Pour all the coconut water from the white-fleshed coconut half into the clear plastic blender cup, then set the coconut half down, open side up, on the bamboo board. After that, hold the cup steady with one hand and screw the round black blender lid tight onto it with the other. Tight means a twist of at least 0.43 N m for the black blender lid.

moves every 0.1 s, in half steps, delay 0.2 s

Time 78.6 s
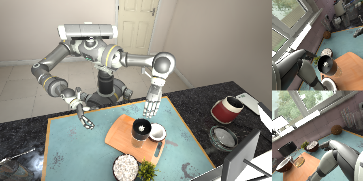C544 R467655351594534498498499400080t513482600i517595601m503597601r490598598l476595580e364644423 L530618347500600499526501597081t513519599i517406602m503402601r490402598l476405580e558609436

hold
hold
hold
hold
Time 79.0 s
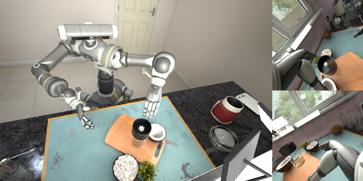C544 R467655351594534498498499400080t513482600i517595601m503597601r490598598l476595580e364644423 L530618347500600499526501597081t513519599i517406602m503402601r490402598l476405580e558609436

hold
hold
hold
hold
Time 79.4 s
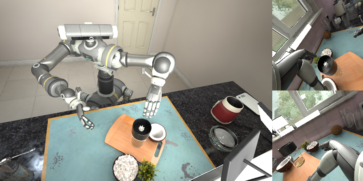C544 R467655351594534498498499400080t513482600i517596601m503597601r490598598l476595580e364644423 L530618347500600499526501597081t513519599i517406602m503402601r490402598l476405580e558609436

done
